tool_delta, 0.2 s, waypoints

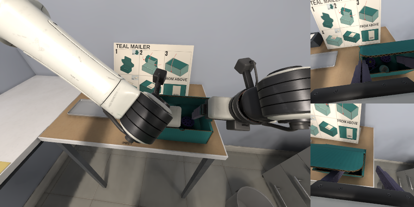R 197 305 274, 7 81 58, 99 1 -12, 110. L 7 315 301, 7 71 70, 100 -1 -10, 2. Head 10 41. Camera 437, 0 66 75, 100 0 0

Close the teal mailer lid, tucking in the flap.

R501499469501499495500 L500500500500501500498
